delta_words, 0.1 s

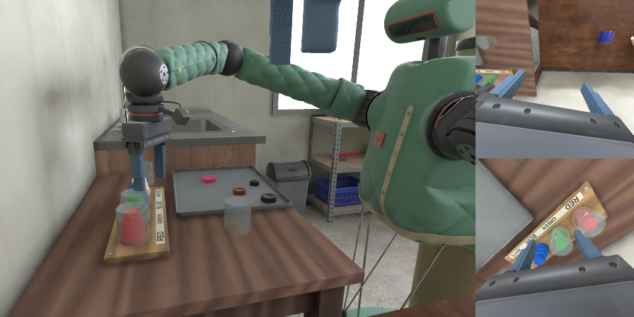R -179 189 587, 0 100 0, -23 0 -97, 74. L 47 -33 257, 0 100 0, 6 0 -100, 110. Camera 301, 0 24 97, 100 -1 0

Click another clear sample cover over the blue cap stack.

R right 52 up 3 near 1 ccw 5 L right 0
